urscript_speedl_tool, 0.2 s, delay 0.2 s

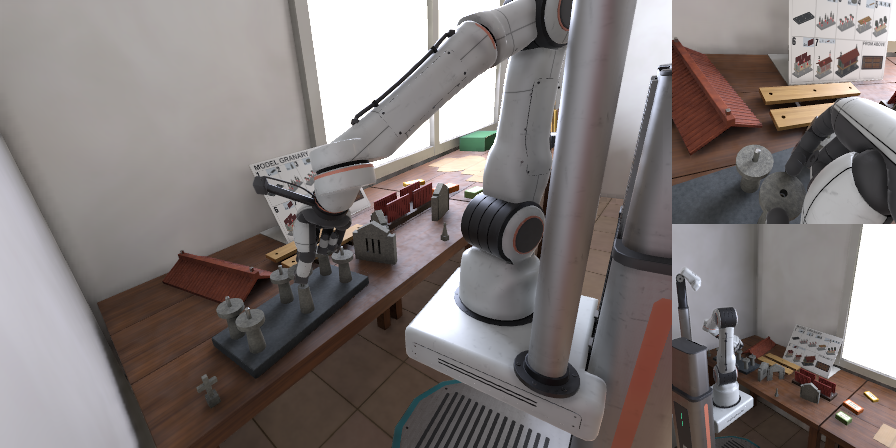R -121 336 585, -35 94 -2, -6 0 100, 24, tips 24 35 155, 24 98 156, 9 64 89, -14 60 80, -31 60 72. Base. Camera 1255, -5 38 92, 99 13 0

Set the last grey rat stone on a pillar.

speedl(in_tool([-0.006, -0.002, 0.021, 0.00, 0.00, 0.00]), a=5)
rq_move(239)
set_thumb([0.000, 0.000, 0.000])
set_index([0.000, 0.000, 0.000])
set_middle([0.000, 0.000, 0.000])
set_ring([0.000, 0.000, 0.000])
set_little([0.000, 0.000, 0.000])
set_base([0.000, 0.000, 0.00])
